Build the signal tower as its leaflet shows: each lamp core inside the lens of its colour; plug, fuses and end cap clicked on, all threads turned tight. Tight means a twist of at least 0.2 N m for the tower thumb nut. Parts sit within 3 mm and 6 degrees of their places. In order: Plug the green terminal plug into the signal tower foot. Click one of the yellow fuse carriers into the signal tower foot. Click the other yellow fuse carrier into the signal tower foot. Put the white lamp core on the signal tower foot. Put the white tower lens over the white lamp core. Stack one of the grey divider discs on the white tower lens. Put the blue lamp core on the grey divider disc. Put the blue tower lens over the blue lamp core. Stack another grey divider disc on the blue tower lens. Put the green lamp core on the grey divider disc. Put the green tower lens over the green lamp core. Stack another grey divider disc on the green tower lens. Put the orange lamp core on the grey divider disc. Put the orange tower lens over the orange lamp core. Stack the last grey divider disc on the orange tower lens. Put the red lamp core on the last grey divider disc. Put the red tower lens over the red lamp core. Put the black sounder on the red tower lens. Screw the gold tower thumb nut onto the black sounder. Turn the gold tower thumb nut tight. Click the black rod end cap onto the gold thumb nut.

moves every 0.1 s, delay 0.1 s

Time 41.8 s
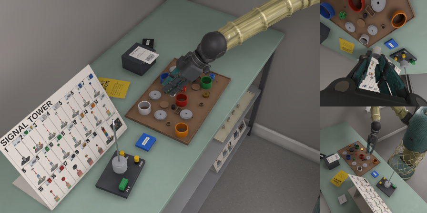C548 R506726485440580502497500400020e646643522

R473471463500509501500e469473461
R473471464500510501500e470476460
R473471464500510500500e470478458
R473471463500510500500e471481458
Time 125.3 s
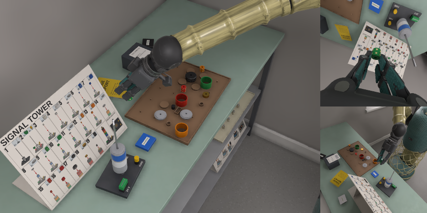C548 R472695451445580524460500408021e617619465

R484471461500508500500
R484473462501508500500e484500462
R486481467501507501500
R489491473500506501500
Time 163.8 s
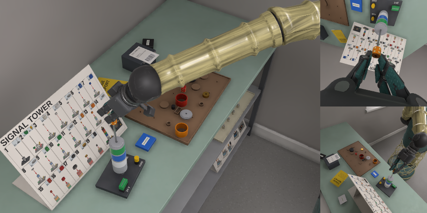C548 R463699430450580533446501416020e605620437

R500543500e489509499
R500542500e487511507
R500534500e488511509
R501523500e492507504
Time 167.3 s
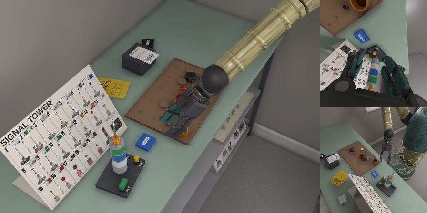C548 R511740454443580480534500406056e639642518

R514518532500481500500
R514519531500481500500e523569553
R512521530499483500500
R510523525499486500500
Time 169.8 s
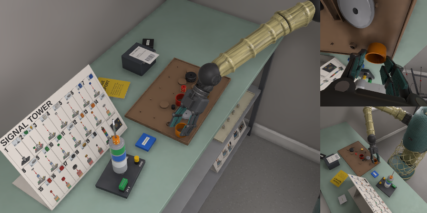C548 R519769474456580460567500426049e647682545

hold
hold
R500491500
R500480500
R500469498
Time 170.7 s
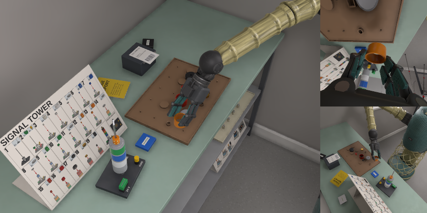C548 R516749471452580464560500420049e648669540

R475462479500517500500e481449465
R474462478500518500500e480446458
R474462479500519500500e481445452
R475462478500519500500e482446447
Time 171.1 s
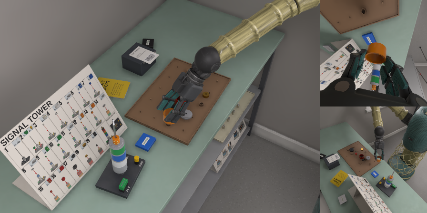C548 R504732462444580478536499407049e640647522

R475462478501519500500e483449443
R474462479501519500500
R474462479500519500500
R475462479500518500500
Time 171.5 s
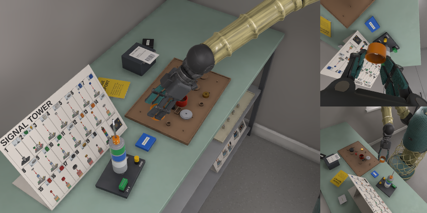C548 R493715453440580495508500400049e632627498

R475462479501518500500
R475463479501519500500e483477444
R474464478500519500500e482484446
R472467478500519500500e479489445
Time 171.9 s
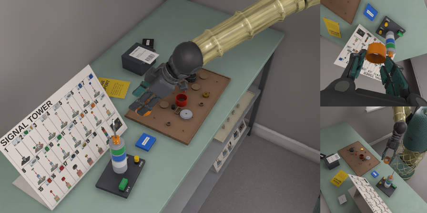C548 R482699444442580512480500402049e625617473

R471469477501518500500
R470475476501518500500
R471481476500517501500
R475494479501514501500e474509459
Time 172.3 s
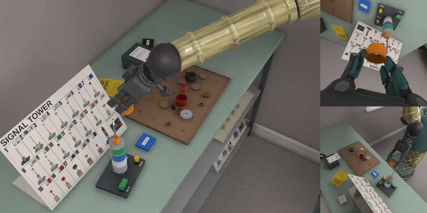C548 R469688434447580527454500411049e613617450

R480508484501510501500e476511470
R488525491500505501500
R496537497500502500500
R501544500
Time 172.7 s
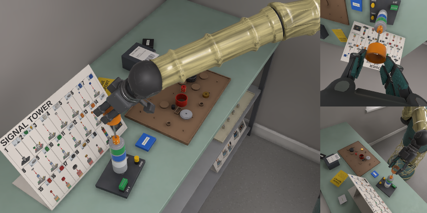C548 R463697430450580533446500416049e605621441

R501546500e490508497
R500538500
R500526500
R502512500
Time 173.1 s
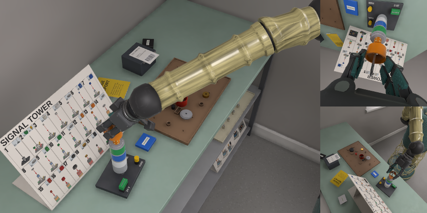C548 R463713430450580533446500416049e601624439

R501503499
hold
R500500500
R500501500
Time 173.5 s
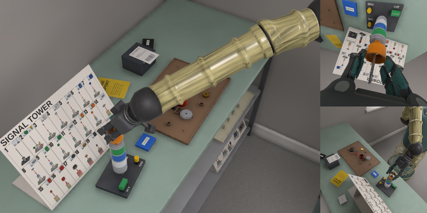C548 R463714430450580533446500416049e601624438

R501506501
R501512501501500500500
R500515501e495504501
R500513500e495505506
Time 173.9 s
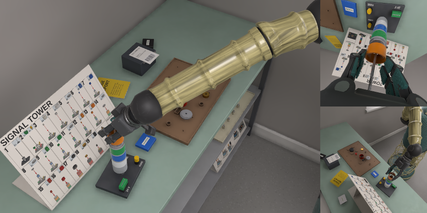C548 R464718430450580533446501416049e600625438

R500510501e496505508
R500506501e497504508
R500503500e498502506
Re499501502
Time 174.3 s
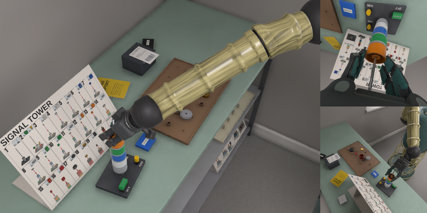C548 R464721430450580533446501416049e598626441

hold
hold
R500501500500500500512
hold
hold
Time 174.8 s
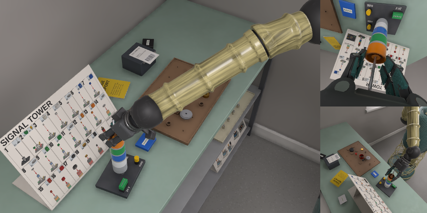C548 R464722430450580533446501416060e598627441

hold
hold
hold
R508495495
R517490489
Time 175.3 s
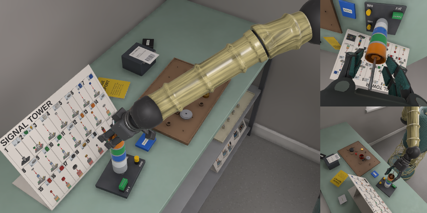C548 R465721430450580533446501416061e599626440

R525485484e519483494
R527485484500499500500e521483496
R522491491500496500500e519486503
R516497500500493500500e515491513
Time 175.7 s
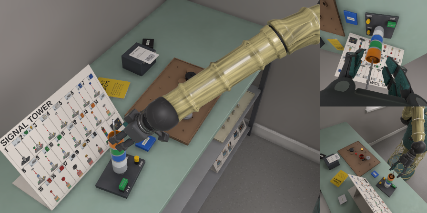C548 R475716424448579532448501415061e608618439

R512503509500489500500
R512508515500485499500
R512510518500483499500
R513510519499482500500
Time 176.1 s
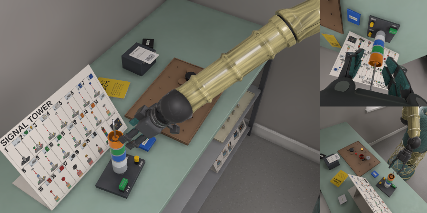C548 R480718429443579521467502406061e614617452

R513510519499481500500e513507555
R513509520500481500500e513512559
R512510520500481500500e513517560
R512510519499481500500e513522561
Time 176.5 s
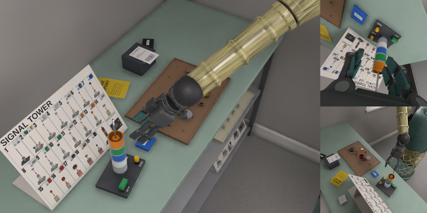C548 R486723438439579504495501400061e619621476

R513510519499482500500e513528563
R513510520500482500500e513534564
R513511520500481500500
R513510520499481500500
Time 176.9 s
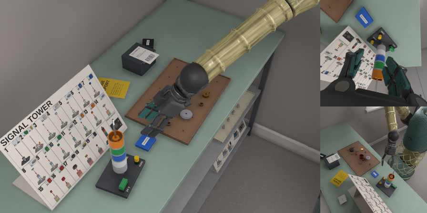C548 R492728446441580487523501403061e625635503

R513510520499482500500
R513510520500482500500
R513510519500481500500
R513510519500481500500
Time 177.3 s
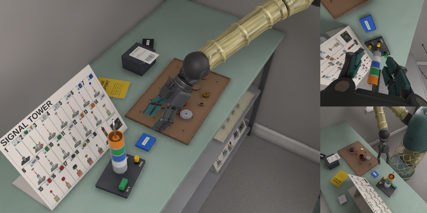C548 R498732454447580471549501413061e631655525

R513511520500481500500e511551537
R513511519500481500500
R513511519499481500500
R513510519499481500500
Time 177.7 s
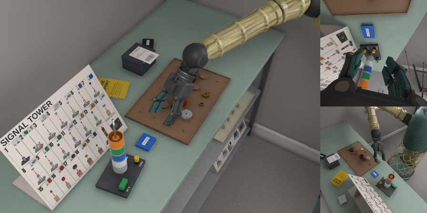C548 R504737463457579457572501430061e636675538

R513510519500482500500
R513511518500482500500
R513511519500481499500
R513511519500481499500e501526508
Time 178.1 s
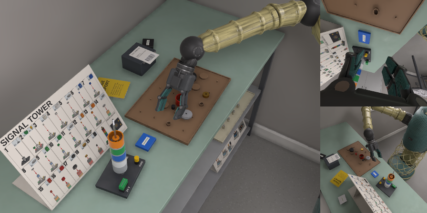C548 R510742471471579447588501453061e639688544

R513511519500481500500e501524507
R514511519501482500500e499520505
R513510519501482500500
R513511518500481499500
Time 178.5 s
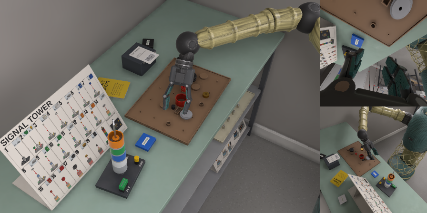C548 R516746480487580441598501479061e639697547

R513511519500481499500
R513511519501481500500
R513511518501481500500
R513511518501482499500
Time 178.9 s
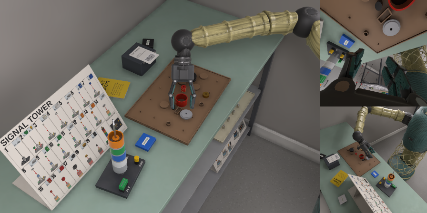C548 R522751489504579439600501508061e638701547

R512513517501483499500e493510499
R510516515501485499500
R506519509501491499500
R502519503501496500500
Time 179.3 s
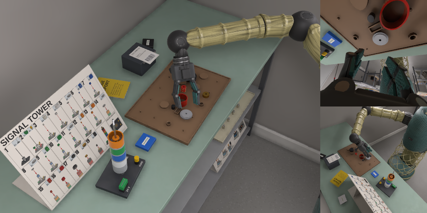C548 R526758495517579442596500528061e635706547

R501512501
hold
hold
hold
hold
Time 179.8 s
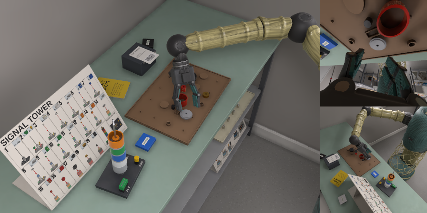C548 R527761495518580442596500530061e635707547

R500506498
R501513497
R501518497
R501519498e498512501
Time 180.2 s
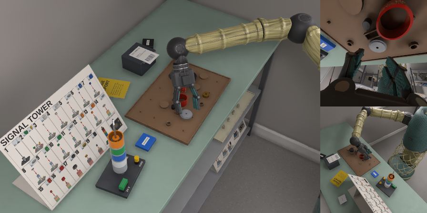C548 R527766495518580443596500530061e635708547

R500516499
R500511500500500500500
R500505499
hold
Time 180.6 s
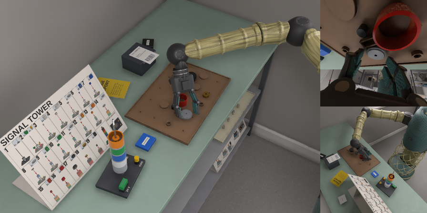C548 R527771494518580442595500530061e635711547

hold
R500499500500500500478
hold
hold
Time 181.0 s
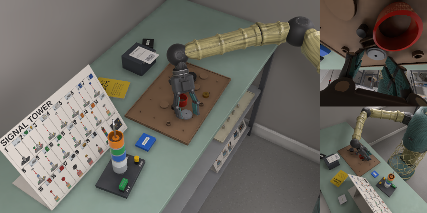C548 R527771494518580442595500530050e635711547

hold
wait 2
R500491499
R500480499
R499468499500501500500
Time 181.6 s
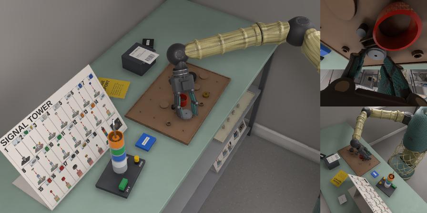C548 R527768494518580442596500530049e635709547

R497462497500503500500e501483498
R493466491500508499500e503488499
R488472486500513499500
R485477484500516500500
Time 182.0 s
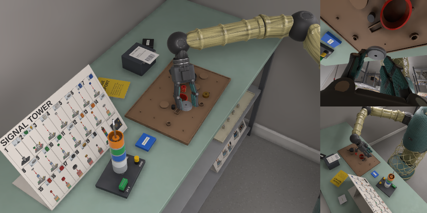C548 R525754492513580441598499521049e636703546

R483478482500518501500
R482479481499519500500
R482479481499520500500
R482480482500520501500
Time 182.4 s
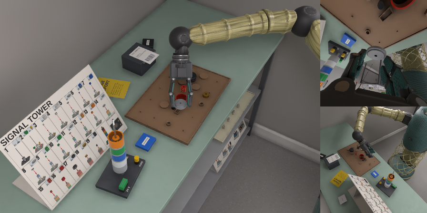C548 R517745484497580440600499494049e636696545

R483479482500519501500e502484497
R483479481500519500500e501484496
R482479481500520500500
R482480481500519500500
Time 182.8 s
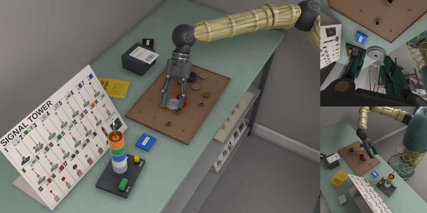C548 R509736477480580444594499465049e636688543

R483478481500519501500
R483479482500519501500
R483479482500519500500
R482480481500519500500e494468483
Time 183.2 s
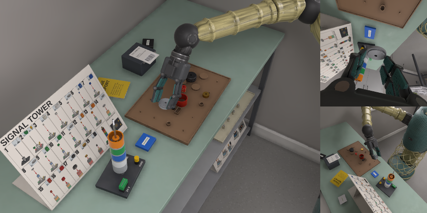C548 R502727469464580451580499440049e635675538

R482480481500520500500e494466481
R483479482500520500500e493463477
R483478482501519500500
R483479482501519500500
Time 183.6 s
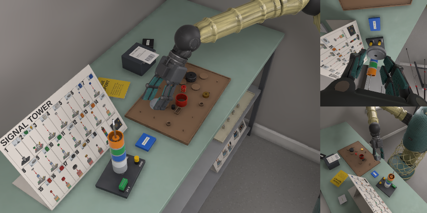C548 R494718461452580464559499419049e631659527

R483480481500519500500
R483480482500519500500
R483480482501519500500e491459456
R483479482501519500500e490460453
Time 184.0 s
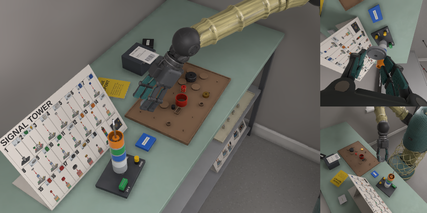C548 R486709454444580479534499406049e627641511

R483480482501519500500e490462450
R484480482501519500500e489465447
R483480482501520500500e489470446
R483479481500520500500
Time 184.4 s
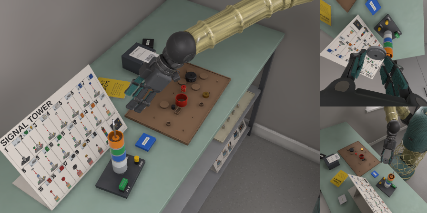C548 R479700446440580496506500400049e622627488

R483480481500519500500
R484480482501519500500
R484480482501519500500
R483480482501519500500
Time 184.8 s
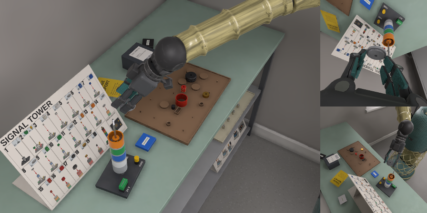C548 R472691438442580514476500403049e616619465

R484481483500519500500e482498453
R486487485500517500500
R488495488500514500500
R492507492501509501500
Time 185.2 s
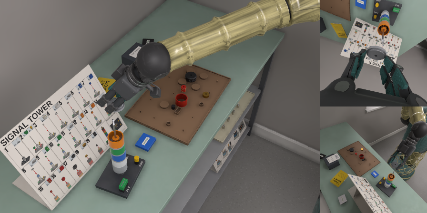C548 R465684431448580529451500413049e608620447

R497516495501504500500
R499512499500501500500
hold
hold
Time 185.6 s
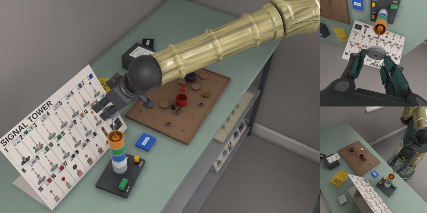C548 R463688430450580532446500416049e606620443

hold
R501507500501500500500
R501514501502500500500
R500516501e497502499
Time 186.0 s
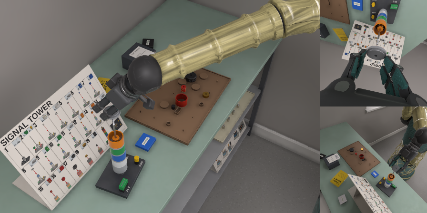C548 R464691430450580533446501416049e606620442

R500513500501500500500e497502501
R501511501
R501509500
R500505499
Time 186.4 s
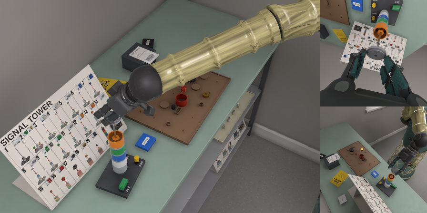C548 R464696430449579534446502416049e605621442

hold
hold
hold
R500508500
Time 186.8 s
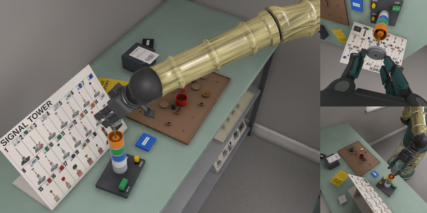C548 R464697430450579534446502416049e605621442

R500517500
R500528500
R500534499e492507498
R500532500
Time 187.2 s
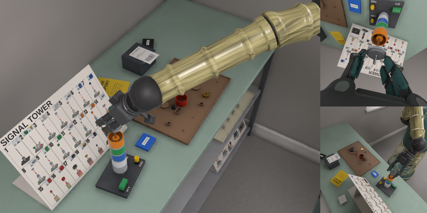C548 R463708430449579534446502416049e602623441

R501526500
R501516499
R501510499
hold
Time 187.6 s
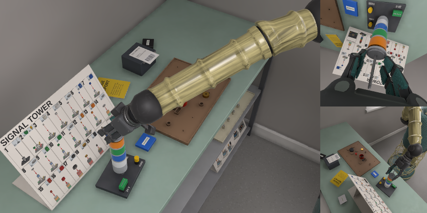C548 R463716430449579534446502416049e600625439

hold
hold
hold
R500500500500500500512
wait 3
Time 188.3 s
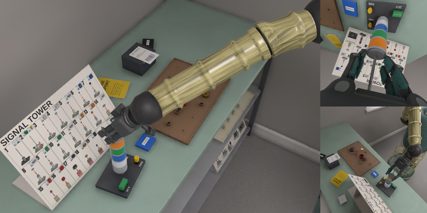C548 R463717430449579534446502416049e600625439

hold
hold
hold
hold
R508495495
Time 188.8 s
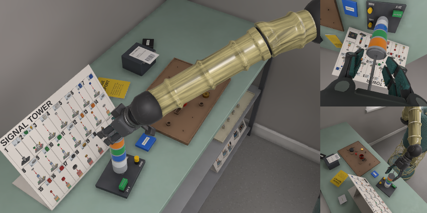C548 R463717430449579534446502416061e600625439

R517490489
R524485485e519484495
R527486485e521484497
R524492493500498499500
